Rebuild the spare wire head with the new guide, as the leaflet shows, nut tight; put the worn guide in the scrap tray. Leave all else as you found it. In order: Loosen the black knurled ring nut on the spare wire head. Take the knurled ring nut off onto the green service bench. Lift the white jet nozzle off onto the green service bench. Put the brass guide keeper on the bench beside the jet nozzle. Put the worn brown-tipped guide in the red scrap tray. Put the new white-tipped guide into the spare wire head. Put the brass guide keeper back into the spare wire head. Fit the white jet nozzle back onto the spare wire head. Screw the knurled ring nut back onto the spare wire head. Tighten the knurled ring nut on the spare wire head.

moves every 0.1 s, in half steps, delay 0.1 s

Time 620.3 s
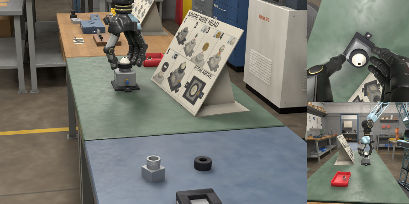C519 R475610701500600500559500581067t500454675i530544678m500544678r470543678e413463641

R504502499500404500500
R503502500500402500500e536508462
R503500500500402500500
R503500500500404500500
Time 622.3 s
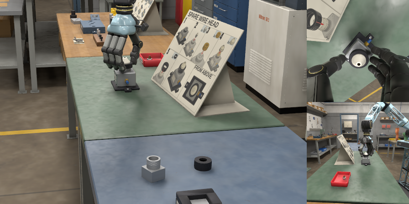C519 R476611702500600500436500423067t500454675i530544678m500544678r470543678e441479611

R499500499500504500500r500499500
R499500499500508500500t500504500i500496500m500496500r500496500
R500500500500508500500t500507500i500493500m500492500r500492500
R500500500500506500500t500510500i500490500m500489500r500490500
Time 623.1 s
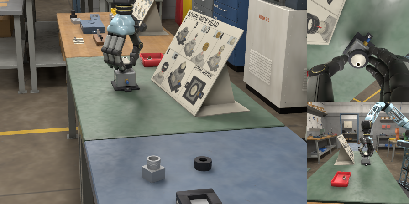C519 R476611702500600500428500431052t500463675i530536677m500538678r470535677e440478612

R501498499500556500500t500526491i500487497m500484496r500487497
R500498497500582500500t500528490i500486497m500478495r500486497
R499498496500592500500t500528490i500490498m500475494
R497498494500594500500t500527491i500491499r500494499
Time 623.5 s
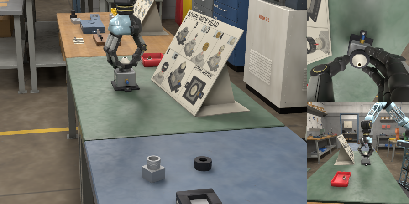C519 R477611702500600500402500478049t500467674i530525675m500539678r470522675e436474617

R497498497500596500500t500526492i500492499m500475495r500497500
R496498496500596500500t500525492i500493499m500476495
R496498496500596500500t500523493i500494499m500477495r500498500
R497498497500596500500t500521493i500496499m500478495r500499500
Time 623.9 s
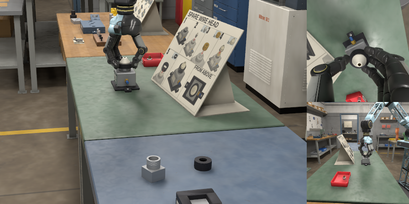C519 R477611701500600500413500549049t500467675i530525676m500539678r470522676e429469624

R496498498500594500500t500518495i500497499m500480496r500501500
R496498498500594500500t500517495i500498499
R496498498500596500500t500516496m500481496r500501500
R496498498499596499500t500515496
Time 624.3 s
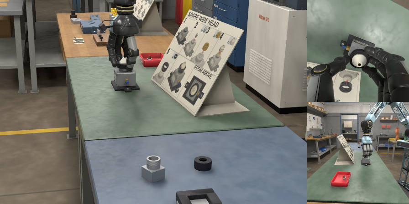C519 R476611701500600500467499594049t500467675i530526676m500539678r470523676e422466631

R494498500500594500500m500481496
R496498501500594500500
R496498501500596500500
R496498501500596500500
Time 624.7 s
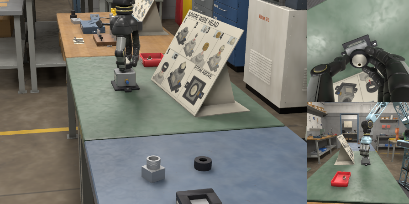C519 R475611701500600500538500593049t500467675i530526676m500539679r470523676e416464639

R497498503500594500500
R497498503500594500500
R497498503500594500500
R498498504500594500500
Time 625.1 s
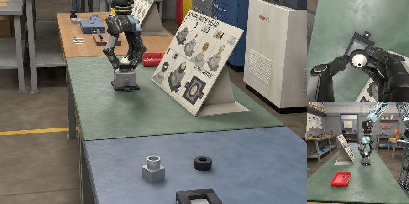C519 R475611701500600500593500536049t500467675i530526676m500539679r470523676e410463646

R500498503500594500500
R500498503501594499500
R500498503501594499500e478500526
R500498503500596500500
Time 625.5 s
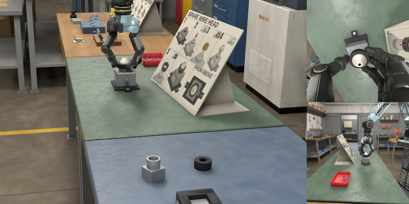C519 R474611702500600500597500474049t500467675i530526676m500539679r470523676e404463653

R501498501500598500500
R501498501500598500500
R501498501500598500500
R503498500500598500500
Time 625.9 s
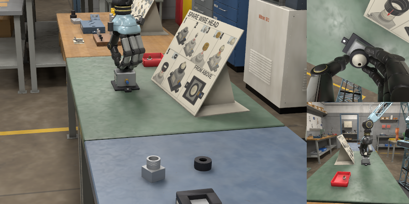C519 R475611702500600500553500415049t500467675i530526676m500539679r470523676e399464661

R503498500500598500500
R503498500500598500500
R501498499500596500500
R501498499500594500500
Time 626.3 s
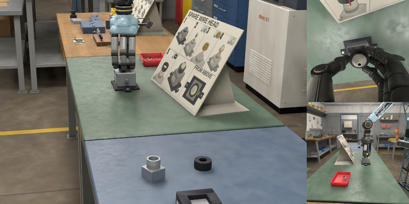C519 R475611703500600500481500402049t500467675i530526676m500539679r470523676e393467669

R503498497500594500500
R501498499501594499500
R500498497501580499500
R500498497500560500500
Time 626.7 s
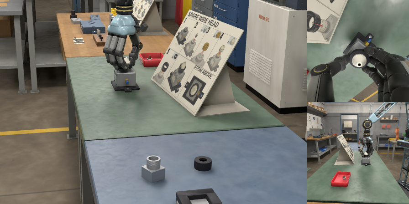C519 R476611702500600500420501440049t500466675i530526676m500539679r470524676e388470676

R499498499500534500500
R499498499500512500500
hold
hold
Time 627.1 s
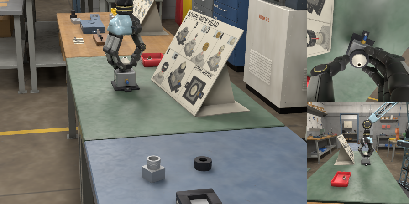C519 R476611702500600500414500449049t500466675i530526676m500539679r470524676e387472678

R499498499500494500500t500509498i500499500m500489498
R499498499500492500500t500502500i500499500m500498500
R499498499500492500500t500499500i500501500m500501500r500501500
R499498499500492500500
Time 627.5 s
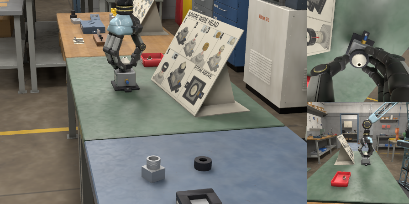C519 R476611702500600500416500446052t500465676i530526676m500540679r470524676e387471677

R499500501500484500500t500500499i500502500m500501500r500502500
R499500501500470500500t500500499m500501500r500502500
R499500499500442500500t500497500i500504500m500504500r500505500
R499500499500416500500t500492500i500513501m500507499r500513501
